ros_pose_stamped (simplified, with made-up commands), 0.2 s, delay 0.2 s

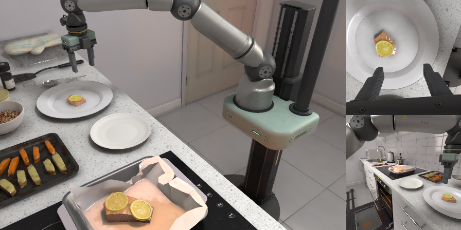R 600 -349 1055, 0 0 -100, -97 -24 0, 63. Base. Camera 950 683 1538, -49 -67 -56, -81 59 1
pose: {position: {x: 0.6002, y: -0.3490, z: 1.0554}, orientation: {x: -0.788, y: 0.615, z: 0.000, w: 0.000}}
gripper: {position: 0.0631}
base: {forward: 0.0000, left: 0.0000, turn_left: 0.000}

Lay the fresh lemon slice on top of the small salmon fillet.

finished: true
